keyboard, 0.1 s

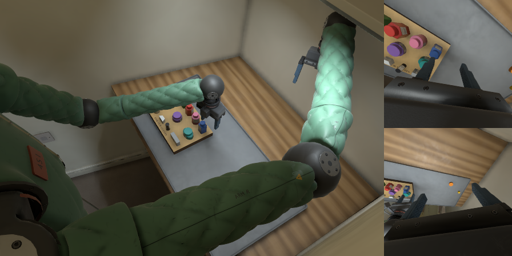R 411 718 678, -11 96 -25, 85 -3 -52, 110. L 66 948 693, 1 100 0, 74 0 -67, 61. Camera 1085, -1 82 57, 100 1 0

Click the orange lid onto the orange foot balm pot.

L> d16 s16
